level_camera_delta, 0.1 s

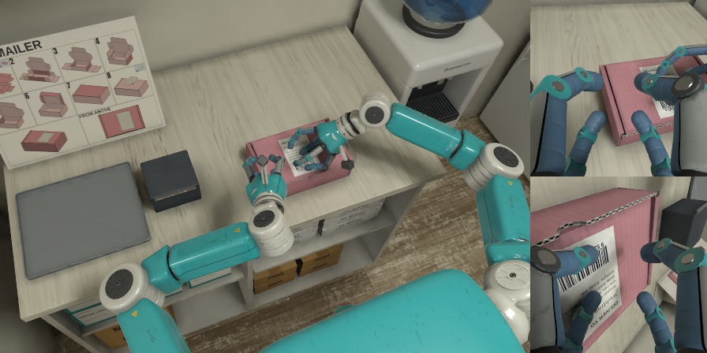R 111 945 641, -73 67 -16, -63 -55 56, 52, tips 0 -32 123, 33 0 123, 0 34 123, -33 0 123. L 19 861 553, -5 40 91, 61 -71 35, 41, tips 0 27 123, 26 0 123, 0 -27 123, -26 0 123. Base. Camera 1901, 2 85 52, 100 -2 0

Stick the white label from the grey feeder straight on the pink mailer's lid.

R500491501500500500503t500497500i501500500m500500500r499500501 L500500500500500500499t500500500i500500500m500499500r500500500 B500500500
